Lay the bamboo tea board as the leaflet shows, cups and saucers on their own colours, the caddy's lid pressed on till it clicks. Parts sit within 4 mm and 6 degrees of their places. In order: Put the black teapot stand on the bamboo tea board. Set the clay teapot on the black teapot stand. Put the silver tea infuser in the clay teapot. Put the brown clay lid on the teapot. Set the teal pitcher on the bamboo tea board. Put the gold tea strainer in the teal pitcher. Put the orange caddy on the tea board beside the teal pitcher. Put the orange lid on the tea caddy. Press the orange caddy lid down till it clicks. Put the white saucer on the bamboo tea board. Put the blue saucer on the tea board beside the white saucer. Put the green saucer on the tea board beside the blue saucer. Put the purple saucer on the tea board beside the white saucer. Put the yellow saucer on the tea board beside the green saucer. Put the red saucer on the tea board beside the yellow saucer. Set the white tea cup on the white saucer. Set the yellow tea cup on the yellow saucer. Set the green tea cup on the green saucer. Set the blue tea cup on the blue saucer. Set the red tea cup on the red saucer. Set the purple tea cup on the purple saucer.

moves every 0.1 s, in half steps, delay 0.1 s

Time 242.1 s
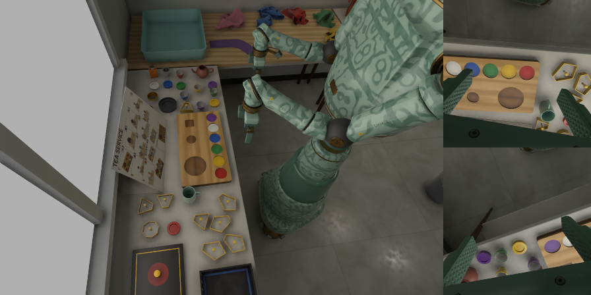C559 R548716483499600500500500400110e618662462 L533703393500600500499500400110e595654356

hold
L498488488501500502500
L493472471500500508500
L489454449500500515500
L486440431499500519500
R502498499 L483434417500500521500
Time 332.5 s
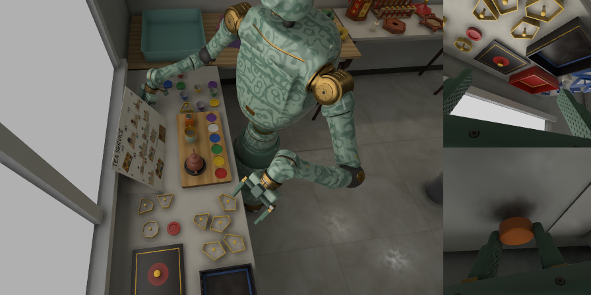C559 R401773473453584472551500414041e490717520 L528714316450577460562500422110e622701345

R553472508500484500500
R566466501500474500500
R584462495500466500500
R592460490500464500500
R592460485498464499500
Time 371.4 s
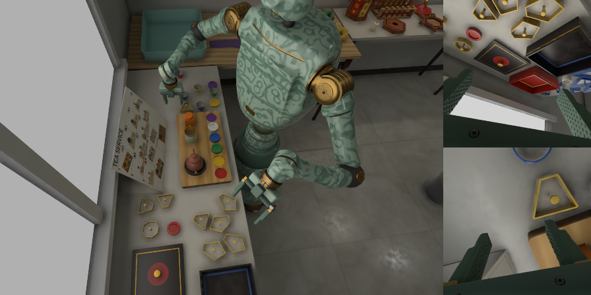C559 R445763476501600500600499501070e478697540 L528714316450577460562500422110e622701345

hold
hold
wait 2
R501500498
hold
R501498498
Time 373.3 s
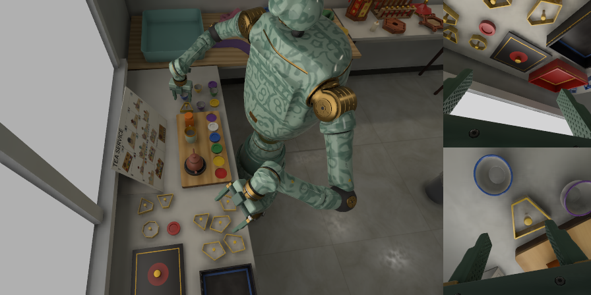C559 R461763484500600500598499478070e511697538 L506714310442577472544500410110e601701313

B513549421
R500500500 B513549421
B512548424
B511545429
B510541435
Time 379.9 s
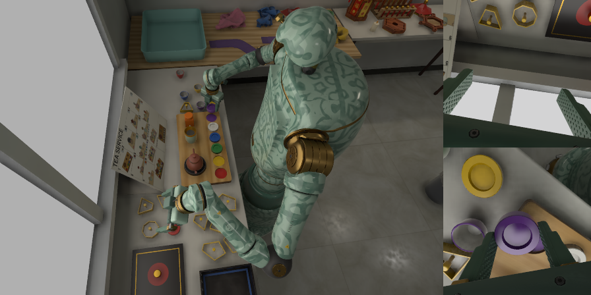C559 R497766470500600500584500445054e558706507 L458714312436577501498500400110e548701274

R502508474498500501500
R501502491
hold
hold
hold
hold
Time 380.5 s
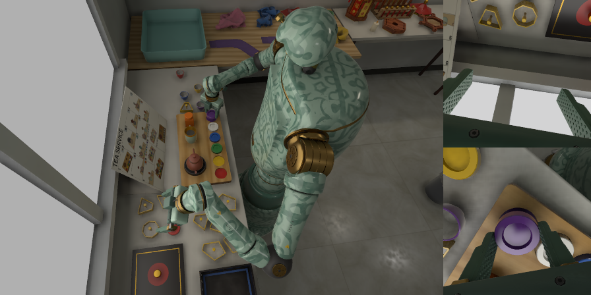C559 R497768463500600500584500445054e557709503 L458714312436577501498500400110e548701274

R501500502
hold
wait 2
R499512498
R499522496
R501522496
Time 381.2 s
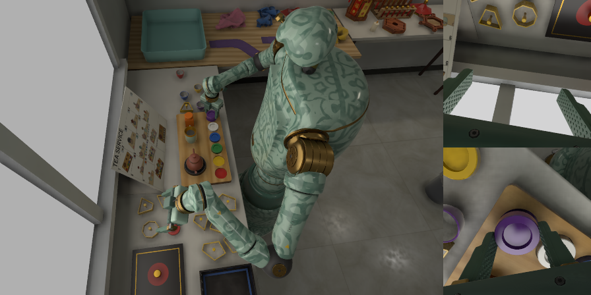C559 R497770463500600500584500445054e557710503 L458714312436577501498500400110e548701274

R501516497
R500512500
R500508500
hold
hold
R500500500
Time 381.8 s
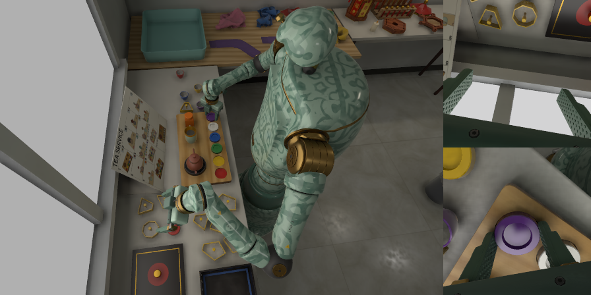C559 R497773462500600500584500446054e557711501 L458714312436577501498500400110e548701274

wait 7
R500500500500500500512
hold
hold
hold
R500494500
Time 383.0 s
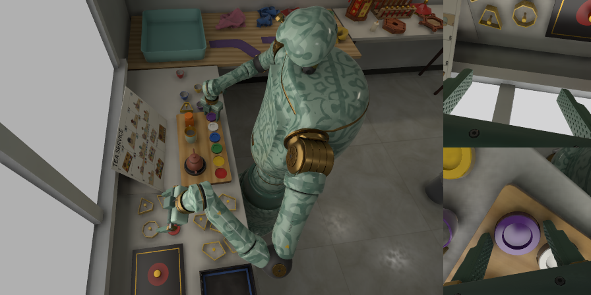C559 R496773462500600500584500445066e557711501 L458714312436577501498500400110e548701274

R501480502
R501468510
R504466532500498500500
R508474556500496500504
R510488577500496500500
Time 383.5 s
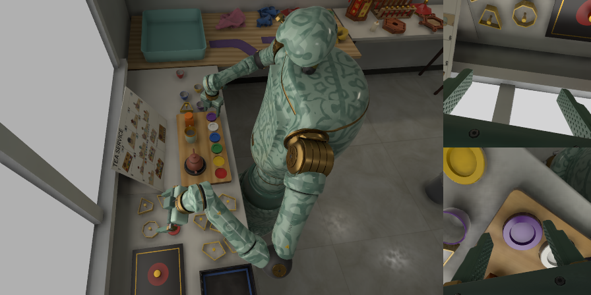C559 R497767467500600500584500446066e557708505 L458714312436577502498500400110e548701274

R512502589500496500500
R511514591500494500500e533466531
R510520583
R510520562502498499500
R507516540503498501500
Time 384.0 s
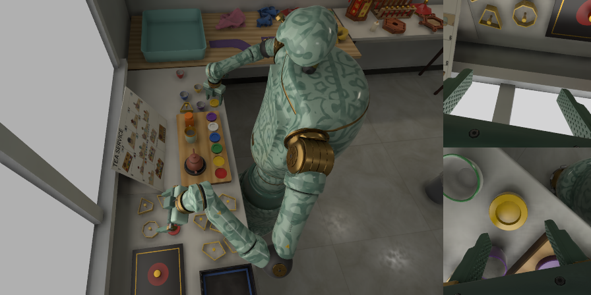C559 R500769488500600500586500449070e565698514 L458714312436577501498500400110e549701274

R502508520
hold
hold
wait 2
R499514498
R501528496499500498500
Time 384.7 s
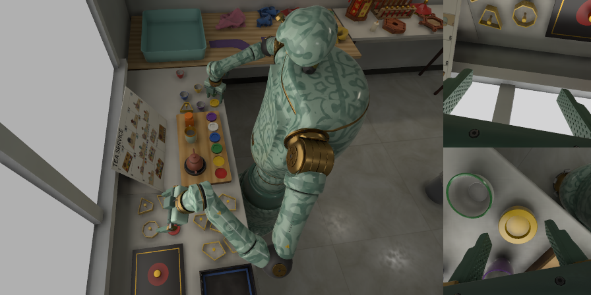C559 R500771492500600500587501450070e566697516 L458714312436577501498500400110e549701274

R501530497
R500524500
R500514500
R500508500
hold
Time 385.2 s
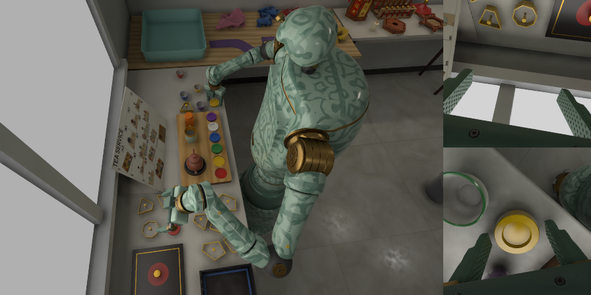C559 R500777492500600500587500450070e566701513 L458714312436577501498500400110e549701274

R500500500
R500498500500500500476
hold
hold
hold
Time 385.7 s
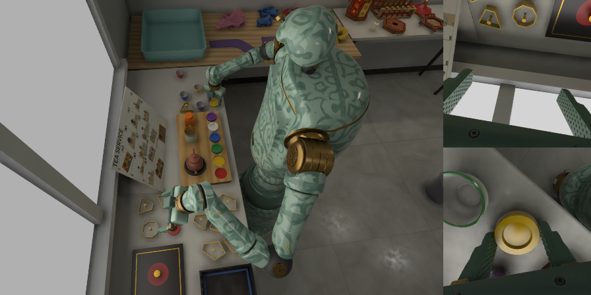C559 R500778492500600500587500450055e566701513 L458714312436577501498500400110e549701274

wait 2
R501474497
R501450491
R503442465
R506450433
R506462408e484524482
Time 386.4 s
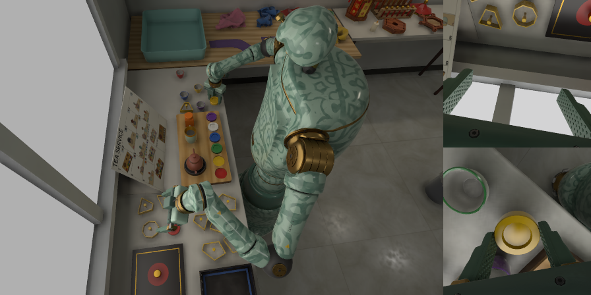C559 R500770489500600500587500450055e565697515 L458714312436577501498500400110e549701274

R508472394498498501500e479538469
R510482388e474546458
R509490386e467548450
R509496386e464550440
R509498386499498498500e464548434
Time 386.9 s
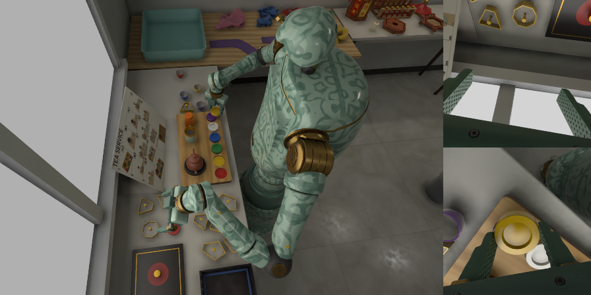C559 R503763458500600500587500451055e557709504 L458714312436577501498500400110e548701274

R509498386e464546428
R509500386e465544423
R510502388e467540418
R510502388498498501500e472536412
R509502386
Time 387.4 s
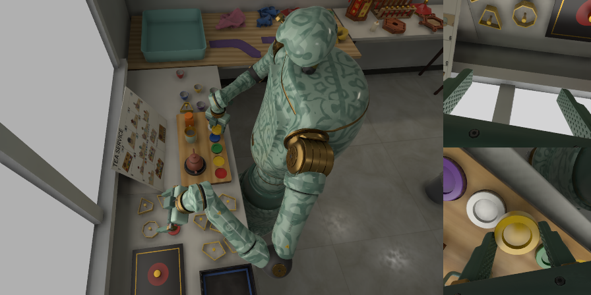C559 R505763431500600500588500452055e550719487 L458714312436577501498500400110e548701274

R511506385
R510508389
R510512396500498500500
R508518420
R504522448
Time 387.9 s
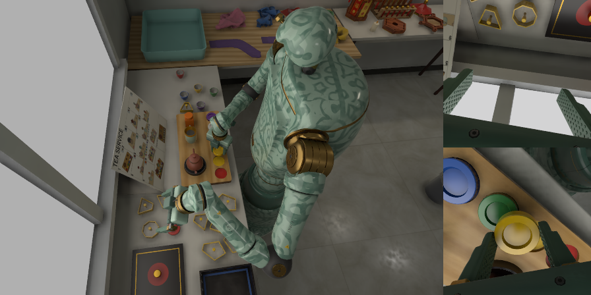C559 R507765402500600500588500453055e543724463 L458714312436577501498500400110e548701274

R501516477
hold
R501500502
hold
hold
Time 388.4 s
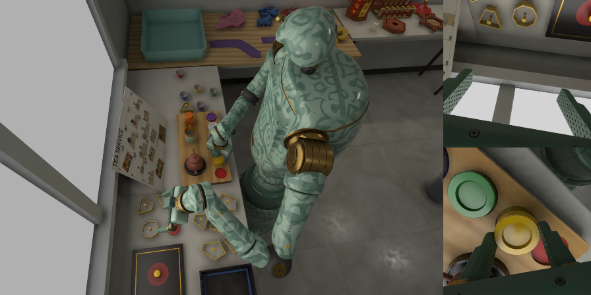C559 R508768395500600500588500453055e543725457 L458714312436577501498500400110e548701274

R501506502
R501514504
R501516504
R501514502
R500512500
